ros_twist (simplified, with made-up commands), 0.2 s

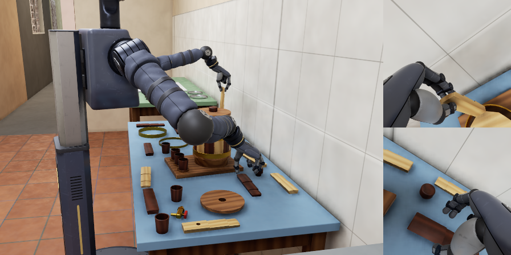R 482 -274 56, 3 15 -99, 97 -23 0, 54, tips 15 12 124, 24 81 125, 7 81 125, -10 40 66, -22 39 60. L 731 361 251, -3 -1 -100, -98 20 2, 5, tips 15 -37 124, 24 -56 125, 6 -56 126, -10 -43 56, -22 -41 51. Base. Camera -213 -1278 559, 40 87 -27, 91 -41 2

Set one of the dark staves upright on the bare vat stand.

right_twist: {linear: {x: 0.002, y: 0.002, z: -0.027}, angular: {x: 0.00, y: 0.00, z: 0.00}}
right_gripper: {position: 0.048}
right_thumb: {thumb_x: 0.002, thumb_y: 0.033, thumb_z: -0.003}
right_index: {index_x: 0.000, index_y: -0.013, index_z: 0.000}
right_middle: {middle_x: 0.000, middle_y: -0.017, middle_z: -0.002}
right_ring: {ring_x: 0.000, ring_y: 0.000, ring_z: 0.000}
right_little: {little_x: 0.000, little_y: 0.003, little_z: -0.005}
left_twist: {linear: {x: 0.003, y: -0.002, z: -0.012}, angular: {x: 0.01, y: -0.13, z: 0.06}}
left_gripper: {position: 0.000}
left_thumb: {thumb_x: 0.000, thumb_y: 0.000, thumb_z: 0.000}
left_index: {index_x: 0.000, index_y: 0.000, index_z: 0.000}
left_middle: {middle_x: 0.000, middle_y: 0.000, middle_z: 0.000}
left_ring: {ring_x: 0.000, ring_y: 0.000, ring_z: 0.000}
left_little: {little_x: 0.000, little_y: 0.000, little_z: 0.000}
cmd_vel: {linear: {x: 0.000, y: 0.000}, angular: {z: 0.00}}
